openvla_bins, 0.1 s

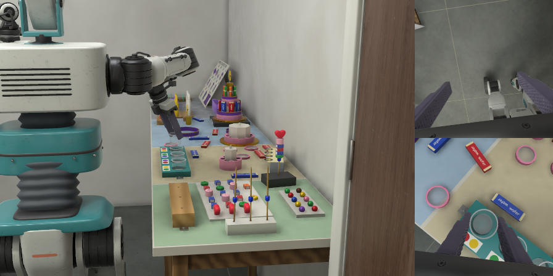R -131 -14 2000, 33 83 46, 60 19 -78, 50. L -655 -163 1653, 0 97 24, 99 -3 13, 128. Base. Camera 556, 0 -97 -24

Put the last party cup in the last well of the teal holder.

128 128 128 128 128 128 91 128 128 128 128 128 128 255 128 128 128
